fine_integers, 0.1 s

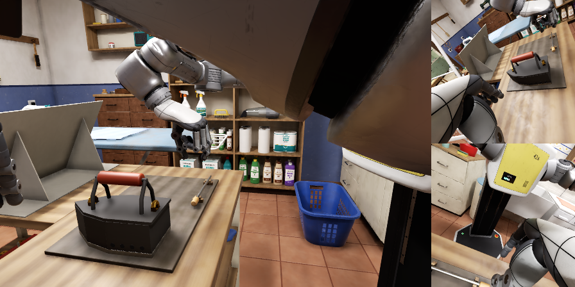R 521 -142 151, -9 -15 -98, -86 50 0, 19, tips 15 26 134, 17 76 135, 7 47 81, -11 43 71. L 749 216 207, 0 0 -100, -26 97 0, 104, tips 9 10 133, 25 -112 135, 6 -113 135, -11 -113 131. Camera 576 453 327, -18 -95 -24, -98 19 -2
52127,-14230,15059,14849,-25847,1302,1903,1455,2591,13373,1676,7554,13485,701,4674,8053,-1081,4345,7142,74944,21611,20708,4112,-31145,20,10370,876,993,13308,2488,-11243,13485,649,-11260,13530,-1133,-11324,13129

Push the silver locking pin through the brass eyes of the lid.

52019,-14282,10699,15918,-25026,1625,1919,1464,2615,13399,1663,7549,13483,690,4702,7986,-1108,4345,7168,74952,21611,20732,4110,-31143,18,10370,876,993,13308,2488,-11243,13485,650,-11260,13530,-1132,-11324,13129
